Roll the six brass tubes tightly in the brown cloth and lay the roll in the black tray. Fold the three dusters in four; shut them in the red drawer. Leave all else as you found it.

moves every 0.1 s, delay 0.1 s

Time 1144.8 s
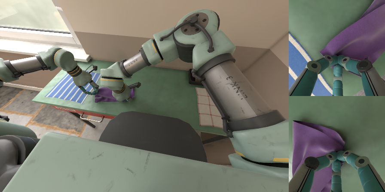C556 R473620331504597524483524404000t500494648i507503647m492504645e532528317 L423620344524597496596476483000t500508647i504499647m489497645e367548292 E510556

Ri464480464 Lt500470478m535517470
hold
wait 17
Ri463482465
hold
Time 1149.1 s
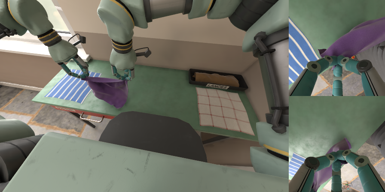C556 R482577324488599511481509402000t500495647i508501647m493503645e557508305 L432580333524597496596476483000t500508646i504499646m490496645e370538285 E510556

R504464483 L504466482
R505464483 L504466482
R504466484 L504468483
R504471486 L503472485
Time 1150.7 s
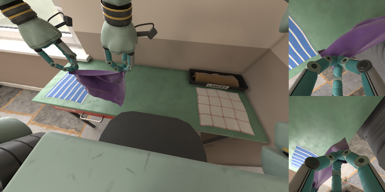C556 R481555322488599511481508402000t500495647i508501647m493503645e558494304 L431560330524597496596476483000t500508647i504499646m490496645e368530289 E510556

hold
hold
hold
hold
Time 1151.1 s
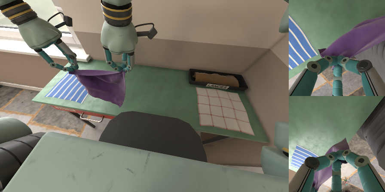C556 R481556322488599511481508402000t500495647i508501647m493503645e558494304 L431560330524597496596476483000t500508647i504499646m490496645e368530289 E510556

hold
hold
hold
hold
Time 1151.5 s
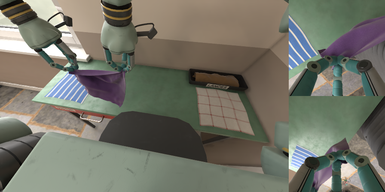C556 R481556322488599511481508402000t500495647i508501647m493503645e558494304 L431560330524597496596476483000t500508647i504499646m490496645e368530289 E510556

hold
hold
hold
hold
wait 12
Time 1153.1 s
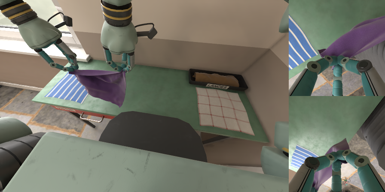C556 R481556322488599511481508402000t500495647i508501647m493503645e558494304 L431560330524597496596476483000t500508647i504499646m490496645e368530289 E510556

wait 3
R503504499 L503503499500500502500
R505510500 L505509500501500504500
R508517506 L508516504501500506500
R509522513 L509521510501500506500
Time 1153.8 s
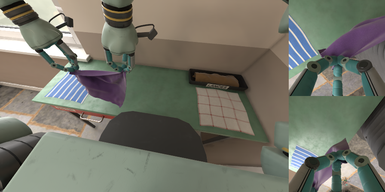C556 R481557322488599511481508402000t500495647i508501647m493503645e558495305 L431561330523597496596477483000t500508647i504499646m490496645e368530290 E510556

R509524519 L509524516
R509525523 L509525520
R508524525 L508524522
R508524526501500501500 L507524523
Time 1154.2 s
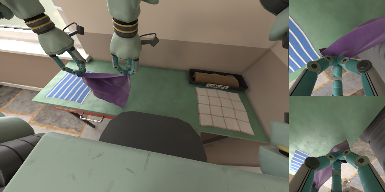C556 R484564327488599511481508402000t500495647i508501647m493503645e560499308 L433568334517598496597482483000t500508647i504499646m490496645e370530294 E510556

R508524526501500502500 L507523524
R509525526502500503500 L507523524
R509524527502500503500 L507523524
R509524527502500504500 L507523525
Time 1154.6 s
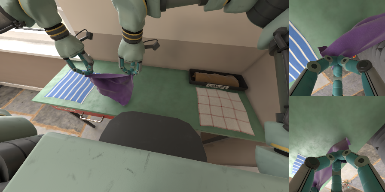C556 R486572335486598511481508402000t500495647i508501647m493503645e562506311 L435576342517598496597482483000t500508647i504499646m490496645e373532299 E510556

R508524527502500504500 L507522525
R508524527502500505500 L506522525e512504517
R508525527502500505500 L507522525e513503517
R508524526502500505500 L506522525
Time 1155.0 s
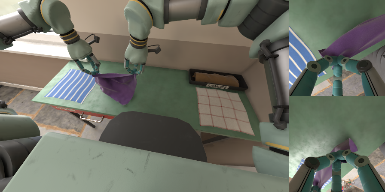C556 R491582339482598513481509402000t500495647i508501647m493503645e568515308 L440586344517598496597482483000t500508647i504499646m490496645e379537298 E510556

R508524526502500505500 L507523525
R508524526503500505500 L506522525
R508524527503501506500 L507522525
R508524527503501506500 L506522526
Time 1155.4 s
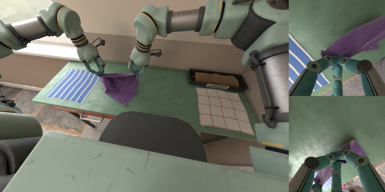C556 R493591347477596515480510403000t500495647i508501647m493503645e571523310 L442594352517598496597482483000t500508647i504499646m490496645e383538303 E510556

R508524527503501506500 L506522525
R508524527503501506500 L506522526
R508524527503500506500 L506521526
R507523527503500505500 L506521526
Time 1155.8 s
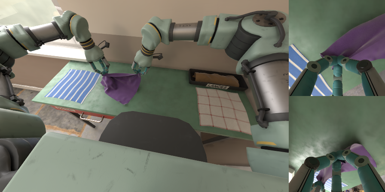C556 R495599356471594518478511403000t500495647i508501647m493503645e573532312 L444601361518598496597482483000t500508647i504499646m490496645e388541309 E510556

R507523527502500504500 L506521526
R507523528 L506521526
R506523528 L506520527
R506522528 L505519527
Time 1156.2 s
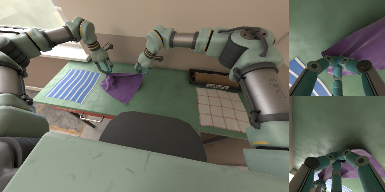C556 R497606365466592519478512403000t500495647i508501647m493503645e574540313 L445608369518598496597482483000t500508647i504499646m490496645e394544314 E510556

R505518524 L505516523
R505514518 L504513518
R503508511 L503507510
hold
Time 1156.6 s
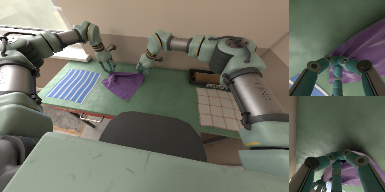C556 R498613374466592519478512403000t500495647i508501647m493503645e569546314 L447614377518598496597482483000t500508647i504499646m490496645e400547319 E510556

hold
L501498499501500501500
hold
hold
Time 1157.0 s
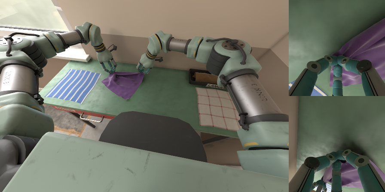C556 R499614375466592520478513403000t500495647i508501647m493503645e568548314 L447615379517598497597482483000t500508647i504499646m490496645e401548320 E510556

hold
hold
hold
hold
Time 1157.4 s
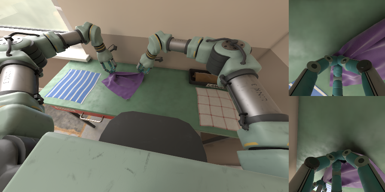C556 R499614375466592520478513403000t500495647i508501647m493503645e568548314 L447615379517599497597483483000t500508647i504499646m490496645e401548320 E510556

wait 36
R501500499t500528479i465483468m532482472 L501500499t500473480i468518468m533517472
R501502500t500513489i479491483m518490486 L501503500t500487489i483509483m520509485
R501506501t500490498i502505496m496503498 L501506501t500507498i506496497m499497498
R501508501t500479500i514512499m485510501 L501508502t500518500i518489500m488491501
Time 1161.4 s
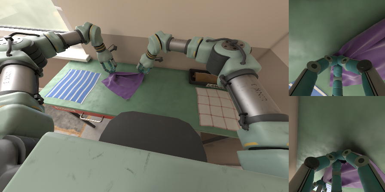C556 R499614375466592520478513403000t500495647i508501647m493503645e568548314 L447616379517599497597483483000t500508646i504499646m489496645e402548320 E510556

R502508501t500479501i516514501m483512503 L501508502t500520502i520486502m486490502
R502506501t500486501i515511502m484510503 L501506501i517488503m487491503
R501503500t500496500i507504501m494504501 L501503500t500505501i507495501m495496501
Ri501501501 Lt500499500i501500500m499499500
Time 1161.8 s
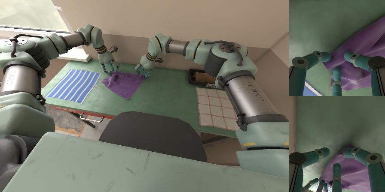C556 R499617376466592520478513403035t500474646i522513646m478513646e568550314 L447619380517599497597483483036t500527646i522487646m478487646e403549320 E510556

Rm501499500 Li498502499m502501499
Lt500493498i491506497m509505497
Lt500488496i485509494m515509494
Lt500489496
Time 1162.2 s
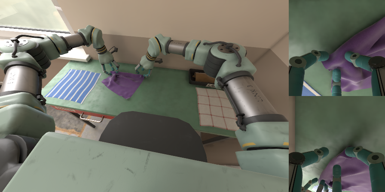C556 R499618376466592520478513403037t500474647i523514647m477513646e567550315 L447619380517599497597483483034t500525646i521488646m479487646e403550321 E510556

Lt500495498i494503498m506504498
Lt500500501i500500502m499500502
Lt500502502i504498503m496498503
Lt500503502i504498503m496498503
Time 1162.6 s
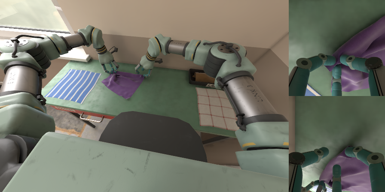C556 R499618376466592520478513403037t500474647i523514647m477513646e567550315 L447619380517599497597483483011t500516643i511494642m490494642e403550321 E510556

hold
Lt500509502i510494503m490494503
Li509495502
hold
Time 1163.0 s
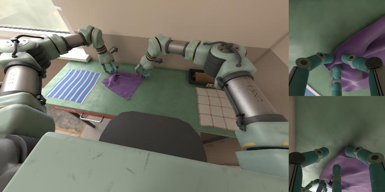C556 R499618376466592520478513403037t500474647i523514647m477513646e567550315 L447619380517599497597483483020t500520645i515491645m485491645e403550321 E510556

L500497499
R501493498 L498490498
R500486496 L496481497500499500500
R498479492500502499500 L494475494500495499500
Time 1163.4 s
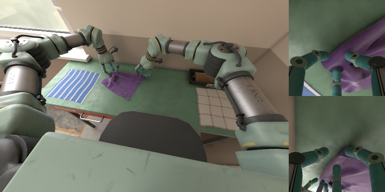C556 R499618376466592520478513403037t500474647i523514647m477513646e567550315 L447619380517599497597483483036t500526647i523487647m478487647e403549321 E510556

R494475485499503498500 L493475491500490499500
R489478479497506496500 L493479488500485499500
R485482474496507494500 L493485486500481499500
R482488469495509492500 L494490486500478500500
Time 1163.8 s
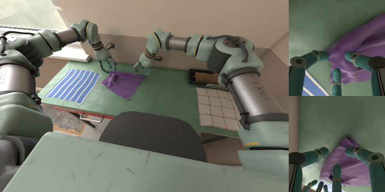C556 R497611373468593520475512404037t500474647i523514647m477513646e568545314 L445612378518598499598482491036t500526647i523487647m477487647e399546318 E510556

R480492466495510491500 L494493486500477499500
R478495464494511490500 L495495486500476499500
R478497464494512490500 L495495486501476499500
R477496463493512490500 L495496486501476499500
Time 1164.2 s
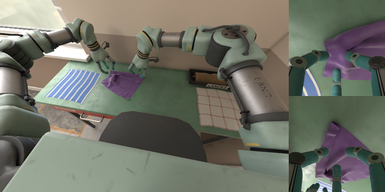C556 R492609364479596517466510406037t500474647i523514647m477513646e562538314 L443609374519598503597481514036t500526647i523487647m477487647e393546314 E510556

R478497463494512490500 L496496485500476499500
R478497463494512490500 L495496485500476499500
R478498464494511490500 L496496485500476499500
R479501465494511491500 L495498486500476500500
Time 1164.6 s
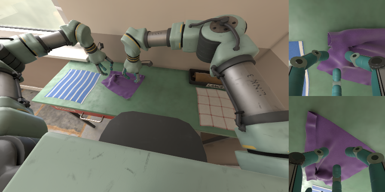C556 R485608352491599513455508411037t500474647i523514647m477513646e551533313 L441609370518598508590480539036t500526647i523487647m477487647e388547309 E510556

R480506467495509492500 L496501485500477500500
R482513469496507494500 L496507484500480500500
R484519472498505496500 L496513483500483499500
R487521477 L496519483500488499500
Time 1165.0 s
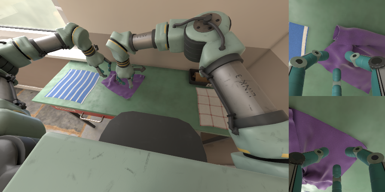C556 R478610342502600507447507416037t500474647i523514647m477513646e541532312 L440609366516598513577480560036t500526647i523487647m477487647e384548306 E510556

R490519482499501499500 L497523485
R494513489 L499518489
R497507493 L500511494
hold
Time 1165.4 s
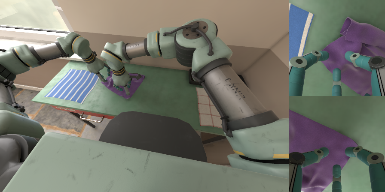C556 R475616336504600506445507417037t500474647i523514647m477513646e536536312 L439616362515598514570479568036t500526647i523487647m477487647e381551302 E510556

hold
hold
hold
R501500499 L501500497
R501503499 L502502496
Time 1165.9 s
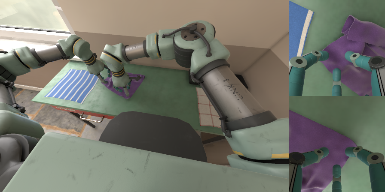C556 R474617335504600506445507417037t500474647i523514647m477513646e536536312 L438617361515598514570479568036t500526647i523487647m477487647e381552302 E510556

R501506499 L502504493
R501508499 L502506492
R501509499 L502508492
R501510499 L502509493
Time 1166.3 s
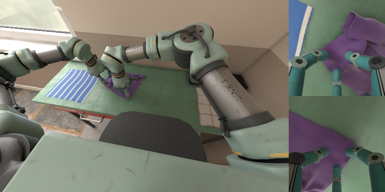C556 R474619335504600505445507417037t500474647i523514647m477513646e536537312 L439619360515598514570479568036t500526647i523487647m477487647e381552302 E510556

R501509499 L502509495
R501507499 L502507496
L501504498
hold
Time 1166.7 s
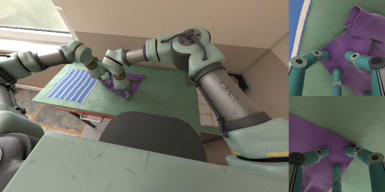C556 R474622336504600506445507417036t500474647i523513647m477513646e536540312 L439622359515598514570479568036t500526647i523487647m478487647e380554301 E510556

Li500499500
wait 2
Rt500505500i496497500m504498500 L500501499t500495500i496502500m504502500
R500501498 L500501498
Rt500505500m504498500 Lt500495500
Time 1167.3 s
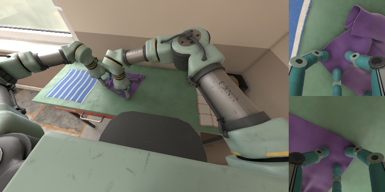C556 R471620342504600505445507417035t500475646i522513646m478513646e533537318 L436619364515598514570479568034t500526647i522488646m479488646e378551307 E510556

R499500497t500505500i496498500m504498500 L499501498t500495500i496501501m503501501
R499500496t500505500m504498500 L499501498t500495500i497501501m503501501
Rt500505500i497499501 L499501498t500495500i496501501m503501501
Rt500505500i497499501m504498500 L499501497t500495500i496502500m504501500
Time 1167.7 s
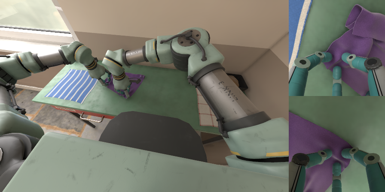C556 R471620341504600506445507417022t500481647i517509646m482510646e532538318 L436620364515598514570479568022t500519647i517491646m483491646e377552306 E510556

R500500497t500505500i497499501m504499500 Lt500495500i496502500m505501500
R500500497t500505500i496498500m504498500 L499501498t500495500i496502500m505501500
R499500496t500505500i496498500m505498500 L498501498t500495500i496501501
Rt500505500i496498500 L498501498t500495500i496501501m504501501
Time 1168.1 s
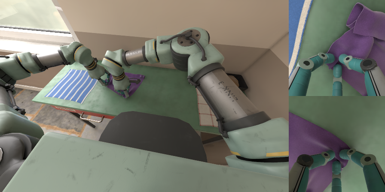C556 R471620341504600506445507417013t500487647i512507646m485508647e532537318 L435620363515598514570479568011t500513647i512494646m487494646e377552306 E510556

Rt500505500i496498501m505499500 L498501498t500495499i496502500m505500500
R500501496t500505500m506499500 L498501498t500494500i495502500m506500500
Rt500505500i496498500m506499499 Lt500495500i495502500m507500500
Rt500506499i495497499m507498499 Lt500495500i495502500m506500500
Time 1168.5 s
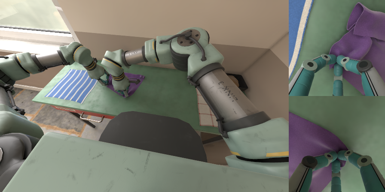C556 R470620340504600506445507417005t500492647i509505647m487505647e532537318 L435620363516598514570479568002t500507647i508496647m489497647e376552306 E510556

Rt500502499i496498499m507498499 L499502499t500494499i494502499m507501499
Ri499499499 L499502499500500501500i493503499m503498499
Lt500490495i489505494m512503494
Rt500515492i484491490m516493490 Lt500478486i475514481m526512482
